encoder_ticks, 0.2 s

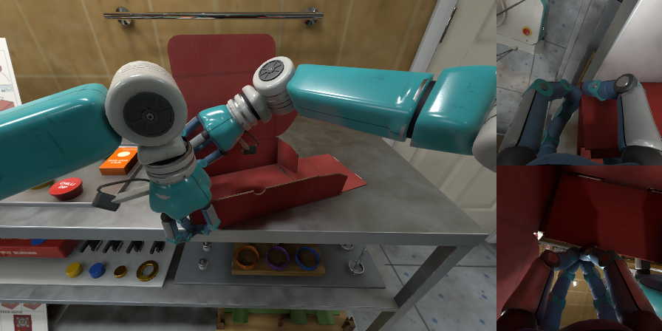R joints 58 5 -46 50 97 -61 -132, 487 125 853, -16 82 -54, -90 10 42, 0, tips 0 -6 124, 7 0 124, 0 7 124, -7 0 125. L joints 39 22 -52 103 42 -99 -47, 387 86 778, 7 -6 -100, 40 91 -3, 8, tips 0 14 118, 5 0 114, 0 -7 115, -11 0 118. Torso joints 445. Base. Head 0 34. Camera 165 0 1056, 82 0 -57, 0 -100 0
2707,2103,1519,2621,3157,1359,546,0,0,-6,124,7,0,124,0,7,124,-7,0,125,2494,2304,1456,3223,2531,924,1518,8,0,14,118,5,0,114,0,-7,115,-11,0,118,445,0,0,2048,2047,2439

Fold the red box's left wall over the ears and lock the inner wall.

2703,2095,1522,2598,3158,1359,524,0,0,0,121,0,0,121,0,0,120,1,0,120,2493,2304,1454,3218,2531,927,1514,0,0,1,109,-8,0,104,2,10,99,2,6,112,445,0,0,2048,2047,2439
